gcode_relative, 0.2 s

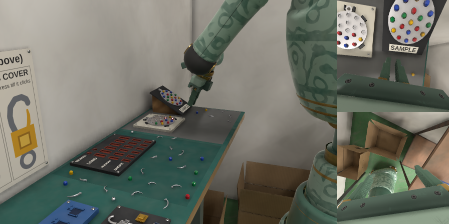R 479 -267 153, 0 0 -100, 0 -100 0, 110. L 503 295 57, 25 28 -93, 74 -67 0, 13. Base. Camera -585 639 392, 93 -21 -31, -22 -97 -1

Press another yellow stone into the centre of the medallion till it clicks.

T2 G91 G1 X19.8 Y-34.0 Z-3.6 A0.1 B0.3 C-1.2 S13.3
